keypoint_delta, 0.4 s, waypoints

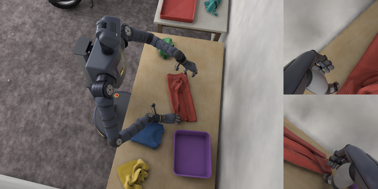R 225 1578 585, 64 77 1, 77 -64 0, 21, tips 15 30 124, 21 66 126, 4 65 125, -13 66 121, -27 68 109. L 337 1501 925, 8 100 -3, -94 9 33, 33, tips 15 -23 124, 21 -71 126, 4 -70 125, -12 -71 122, -27 -73 109. Base. Camera 2382, -2 89 45, 100 2 0

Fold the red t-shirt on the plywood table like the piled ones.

R516500501496504499503498499t500498500i500500500m500500500l500501500 L500500500505499499496500502t500500500i500500500m500500500r500501500l500500500 B500500500
